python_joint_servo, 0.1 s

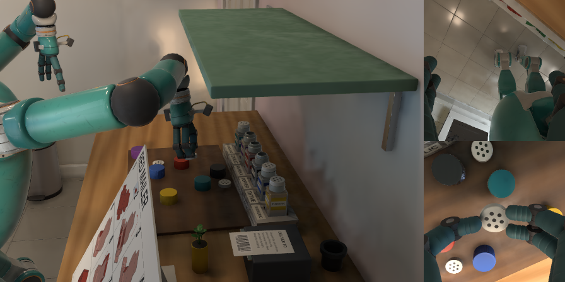R joints 121 88 -87 112 -84 94 8, 476 -344 90, 5 -22 -97, -76 -64 11, 25, tips 0 -22 129, 12 19 131, -12 20 130. L joints 107 74 -34 130 -55 114 1, 321 197 195, 0 1 -100, 0 -100 -1, 126, tips 0 75 145, 12 -74 147, -12 -74 147. Torso joints 404. Base. Camera -162 -1271 617, 56 73 -40, 80 -61 0
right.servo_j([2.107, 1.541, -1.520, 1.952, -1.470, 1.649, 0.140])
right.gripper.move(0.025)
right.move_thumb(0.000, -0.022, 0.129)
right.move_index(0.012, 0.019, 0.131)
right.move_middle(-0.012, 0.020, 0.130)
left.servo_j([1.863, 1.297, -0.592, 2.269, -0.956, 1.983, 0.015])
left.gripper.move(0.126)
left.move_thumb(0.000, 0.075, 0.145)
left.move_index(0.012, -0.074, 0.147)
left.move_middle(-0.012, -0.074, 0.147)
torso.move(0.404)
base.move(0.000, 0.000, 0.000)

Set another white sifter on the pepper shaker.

right.servo_j([2.109, 1.542, -1.519, 1.954, -1.469, 1.650, 0.142])
right.gripper.move(0.010)
right.move_thumb(0.000, -0.015, 0.126)
right.move_index(0.012, 0.013, 0.127)
right.move_middle(-0.012, 0.013, 0.127)
left.servo_j([1.863, 1.300, -0.590, 2.271, -0.954, 1.983, 0.015])
base.move(0.024, -0.026, 0.000)
